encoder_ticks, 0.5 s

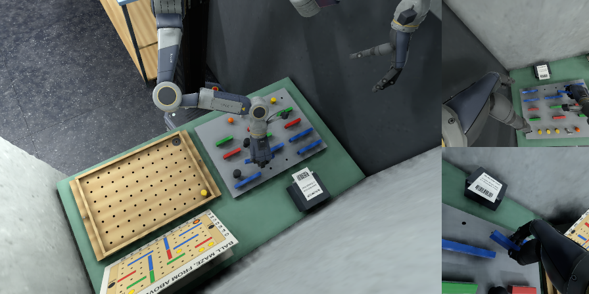R joints 32 64 -89 77 29 -73 76, 612 -176 86, 1 0 -100, 92 -39 1, 9, tips 16 35 124, 23 59 125, 6 58 126, -10 41 59, -21 40 53. L joints -16 107 45 26 -44 -105 14, 648 96 464, -30 -29 -91, -93 -13 35, 96, tips 15 12 123, 21 -106 124, 4 -106 125, -13 -107 122, -28 -104 102. Torso joints 620. Base. Camera 736 -574 1035, -25 29 -92, 62 78 8
2416,2782,1036,2922,2374,1220,2909,9,16,35,124,23,59,125,6,58,126,-10,41,59,-21,40,53,1864,3264,2564,2346,1552,850,2202,96,15,12,123,21,-106,124,4,-106,125,-13,-107,122,-28,-104,102,620,0,0,2048

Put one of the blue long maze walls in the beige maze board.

2632,2746,995,3085,2326,1094,3017,0,17,53,118,22,50,122,6,48,121,-10,43,56,-21,42,51,1864,3262,2564,2347,1552,850,2202,96,15,12,123,21,-106,124,4,-106,125,-13,-107,122,-28,-104,102,620,0,0,2048
